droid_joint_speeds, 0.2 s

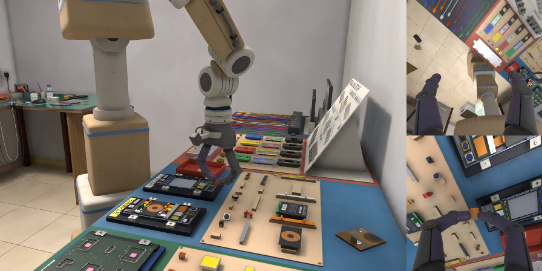R joints -7 67 -42 106 -47 -35 -13, 157 -425 845, 1 0 -100, -38 92 0, 10, tips 0 -14 130, 0 13 131. L joints 133 1 -116 81 -73 46 -103, 397 100 1287, 0 0 -100, 0 -100 0, 126, tips 0 75 146, 0 -74 147. Torso joints 685. Base. Camera -168 -1044 1145, 41 88 -26, 91 -42 0

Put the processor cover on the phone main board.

[0.36, -0.45, -0.27, 0.25, -0.45, -0.59, -0.57, 1.00, 0.000, 0.000, 0.000, 0.000, 0.000, 0.000, 0.00, 0.00, 0.00, 0.00, 0.00, 0.00, 0.00, 0.00, 0.000, 0.000, 0.000, 0.000, 0.000, 0.000, 0.000, 0.000, 0.000, 0.00]
